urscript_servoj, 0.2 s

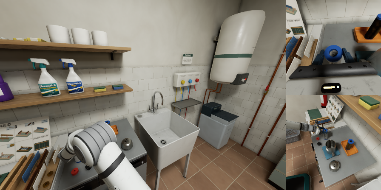R joints -45 42 92 -104 24 -57, 650 473 137, 79 24 -56, 29 -96 0, 59. Torso joints 498. Camera 14 127 721, 91 -23 -33, -25 -97 0
servoj([-0.7935, 0.7305, 1.6049, -1.8193, 0.4239, -1.0001])
rq_move(118)
set_torso([0.498])

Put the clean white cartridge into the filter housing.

servoj([-0.7939, 0.7317, 1.6045, -1.8205, 0.4242, -0.9989])
rq_move(131)
